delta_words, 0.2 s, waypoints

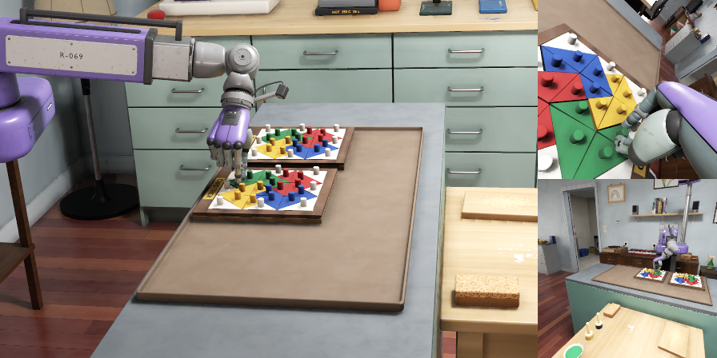R -99 647 1657, 0 100 0, -27 0 -96, 0, tips 15 38 122, 16 63 122, 7 33 73, -8 29 67, -18 30 59. Base. Camera 688, -2 37 93, 100 6 0

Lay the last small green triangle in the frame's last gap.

R up 1 tipaway 0 open 1t500498500i499502500m500500500r500500498l501500501 B500500500
